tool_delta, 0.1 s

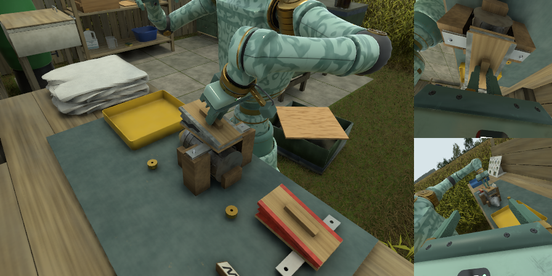R -164 161 975, 39 21 -90, -92 13 -37, 110. L 16 331 514, -31 87 38, -77 0 -63, 15. Base. Camera 1397, 0 61 79, 100 0 0

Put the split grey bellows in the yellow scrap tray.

R500500500 L489500487500500500492 B500500500
